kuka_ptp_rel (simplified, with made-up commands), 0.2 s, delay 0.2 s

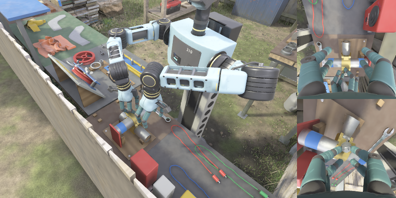R joints 89 13 -85 83 99 -89 -148, 450 40 148, -13 16 -98, -79 -61 1, 17, tips 18 -17 131, 19 16 131, -19 17 131, -19 -17 131. L joints 135 42 -125 110 -60 79 64, 435 174 216, 0 0 -100, 98 18 0, 70, tips 18 43 131, 19 -43 132, -19 -43 131, -19 43 132. Torso joints 692. Base. Camera 714 557 809, -40 -57 -72, -83 55 2

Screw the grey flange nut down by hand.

R: PTP_REL {A1 1.05, A2 1.49, A3 -1.40, A4 3.51, A5 -3.57, A6 3.24, A7 26.07}
R: GRIP(0.0)
R: SET_thumb({thumb_x -0.1, thumb_y 7.2, thumb_z -3.6})
R: SET_index({index_x 0.0, index_y -11.3, index_z -4.7})
R: SET_middle({middle_x 0.0, middle_y -10.5, middle_z -4.2})
R: SET_ring({ring_x 0.0, ring_y 10.5, ring_z -4.2})
L: PTP_REL {A1 -0.12, A2 0.01, A3 -0.08, A4 0.04, A5 -0.12, A6 -0.14, A7 0.01}
L: GRIP(70.4)
SET_torso({t1 1.1})
